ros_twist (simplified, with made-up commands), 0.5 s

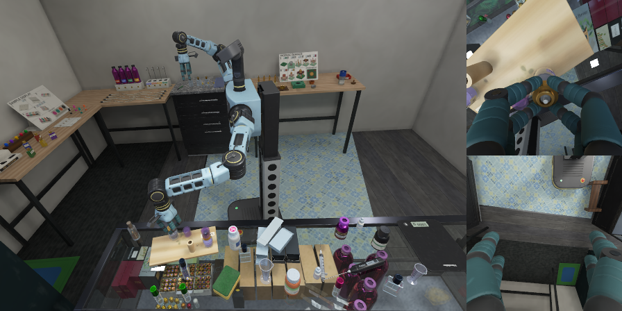R 351 -319 1336, 0 0 -100, 0 100 0, 112, tips 19 -66 131, 19 66 131, -19 66 131, -19 -66 131. L 433 577 978, 1 0 -100, 83 -55 0, 5, tips 20 11 129, 19 -10 130, -19 -10 130, -19 13 130. Base. Camera 161 1226 1786, -3 -81 -59, -99 9 -8

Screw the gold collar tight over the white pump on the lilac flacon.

right_twist: {linear: {x: 0.001, y: 0.000, z: 0.000}, angular: {x: 0.00, y: 0.00, z: 0.00}}
right_gripper: {position: 0.112}
right_thumb: {thumb_x: 0.000, thumb_y: 0.000, thumb_z: 0.000}
right_index: {index_x: 0.000, index_y: 0.000, index_z: 0.000}
right_middle: {middle_x: 0.000, middle_y: 0.000, middle_z: 0.000}
right_ring: {ring_x: 0.000, ring_y: 0.000, ring_z: 0.000}
left_twist: {linear: {x: -0.001, y: 0.000, z: -0.001}, angular: {x: 0.02, y: 0.00, z: -2.03}}
left_gripper: {position: 0.000}
left_thumb: {thumb_x: 0.000, thumb_y: 0.000, thumb_z: 0.000}
left_index: {index_x: 0.000, index_y: 0.000, index_z: 0.000}
left_middle: {middle_x: 0.000, middle_y: 0.000, middle_z: 0.000}
left_ring: {ring_x: 0.000, ring_y: 0.000, ring_z: 0.000}
cmd_vel: {linear: {x: 0.000, y: 0.000}, angular: {z: 0.000}}
